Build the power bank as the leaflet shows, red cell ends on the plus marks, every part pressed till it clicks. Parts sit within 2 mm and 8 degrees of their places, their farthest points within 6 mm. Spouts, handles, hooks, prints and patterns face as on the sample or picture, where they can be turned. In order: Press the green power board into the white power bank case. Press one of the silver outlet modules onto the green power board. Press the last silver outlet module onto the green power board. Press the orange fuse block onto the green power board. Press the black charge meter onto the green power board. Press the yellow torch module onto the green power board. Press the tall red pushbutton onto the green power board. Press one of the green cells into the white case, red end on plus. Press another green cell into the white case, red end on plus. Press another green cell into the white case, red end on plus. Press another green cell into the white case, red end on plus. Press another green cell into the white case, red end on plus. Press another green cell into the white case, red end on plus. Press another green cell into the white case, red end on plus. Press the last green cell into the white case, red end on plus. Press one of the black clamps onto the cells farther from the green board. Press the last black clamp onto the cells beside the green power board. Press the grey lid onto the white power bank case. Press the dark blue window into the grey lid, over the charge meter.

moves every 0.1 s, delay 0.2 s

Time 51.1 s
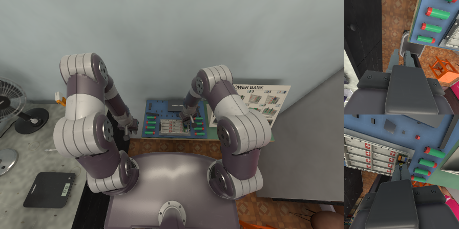C560 R524696349500600501593499537006e531575323 L442688330500600501600500499019e445562318

R502504488500518500500
R501506494500509500500
R501505498
R501503499
hold
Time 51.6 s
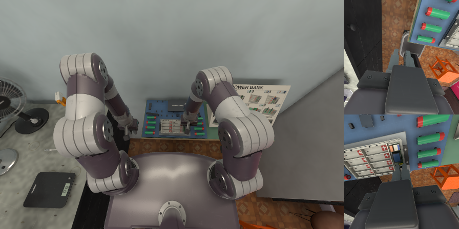C560 R524698343500600501600500498006e531574321 L442688330500600501600500499019e445562318

R500500499
hold
hold
R500500499500500501500
R500501499
R500503499
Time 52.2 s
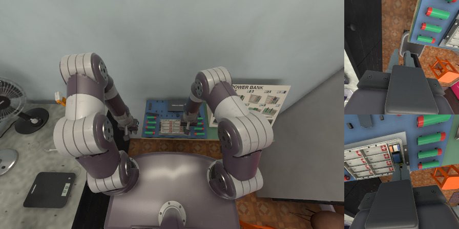C560 R524699343500600501600500499006e531575321 L442688330500600501600500499019e445562318

R500504499
R500503498
R500502498
R501503499
R501504499
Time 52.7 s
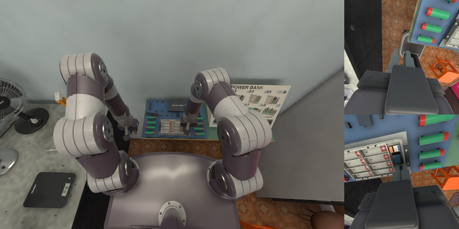C560 R524701342500600501600500498006e530577322 L442688330500600501600500499019e445562318

R500505499
R501506499
R501506500
hold
hold
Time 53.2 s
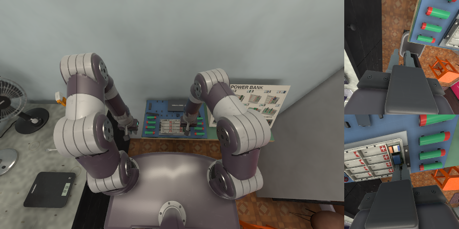C560 R524702343500600501600500499006e530578323 L442688331500600501600500499019e445562319

R501503499
R501500499
R501499499
R501499499500500500506
hold
hold
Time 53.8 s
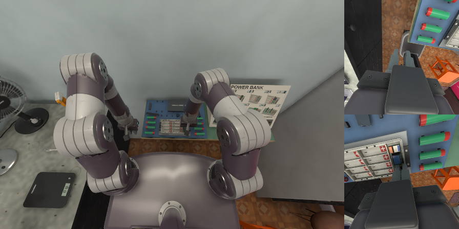C560 R524701342500600500600500499006e530578322 L442688330500600501600500499019e445562318

hold
hold
R500497500
R500494499
R501492499
R501491501500500500503
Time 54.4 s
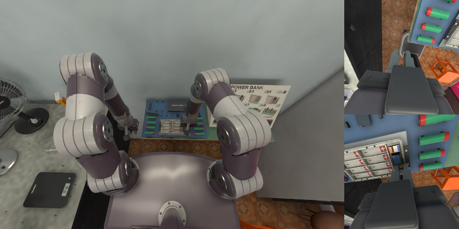C560 R524701342500600501600500499012e530577322 L442688330500600501600500499019e445562318

R503493510
R505496521
R506499536500501500500
R508500547
R509500548500501500500
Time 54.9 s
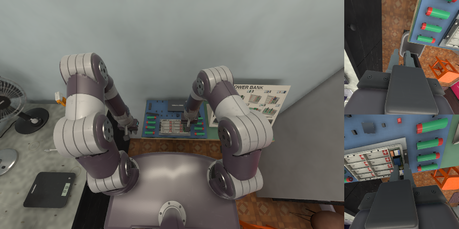C560 R525698347500600501600500498015e532575323 L442688330500600501600500499019e445562319

R508500541
R505502527501501500500
R503504513
R501504504
R501503500
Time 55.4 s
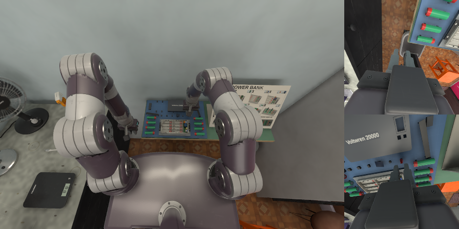C560 R529698369500600500600500497015e536583330 L442688330500600501600500499019e445562318

hold
R500500499
R500500499
hold
hold
R500501499
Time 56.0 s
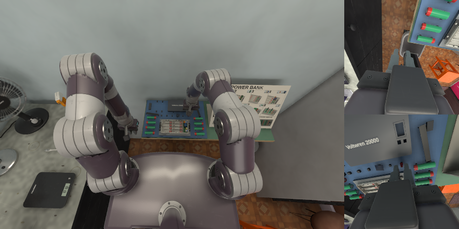C560 R529700371500600501600500496015e536585331 L442688330500600501600500499019e445562318

R500504499
R501506499500499500500
R501508499
R500507499
R500504499
R500502499
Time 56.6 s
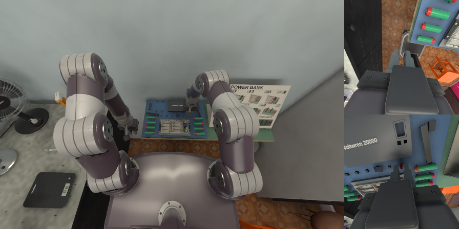C560 R529703371500600500600500497015e536588332 L442688330500600501600500499019e445562318

hold
hold
R501499499501500500492
hold
hold
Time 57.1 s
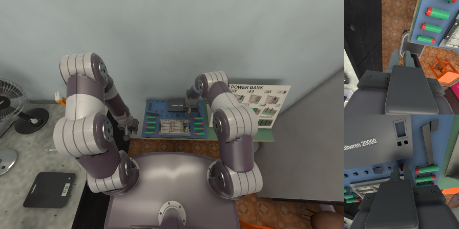C560 R529705371500600500600500497015e536589333 L442688330500600501600500499019e445562318

hold
R500498499
R500495499
R499491496
R497483488
R494478479
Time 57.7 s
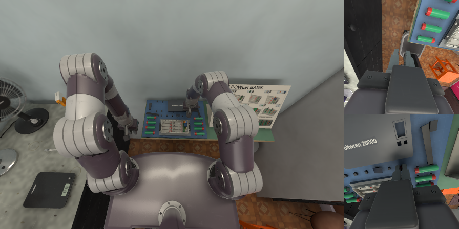C560 R529704371500600501600500497006e536588332 L442688330500600501600500499019e445562318

R490482464
R487489454499499500500
R486494453
R488498459
R493500473
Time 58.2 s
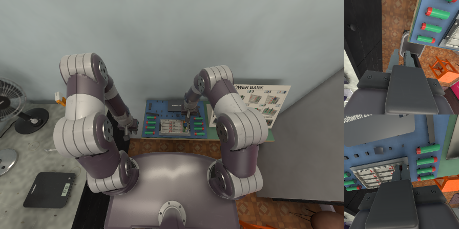C560 R525696357500600501600500498006e533576325 L442688330500600501600500499019e445562318

R497501486
R499503494
R500505498
R500504499
R500502499
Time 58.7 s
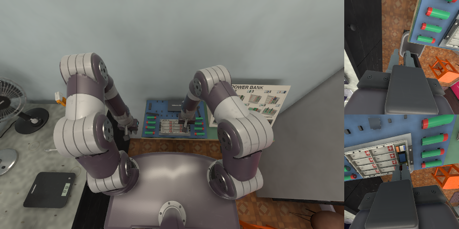C560 R521696344500600501600500498006e529573320 L442688330500600501600500499019e445562318

R500501499
hold
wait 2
R501500499
R501501499
R501502499
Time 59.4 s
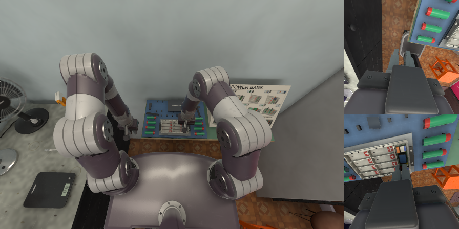C560 R521698344500600500600500498006e529575321 L442688330500600501600500499019e445562318

R501503499
R501504499
R500503499
R500502499
R500502499500499499505
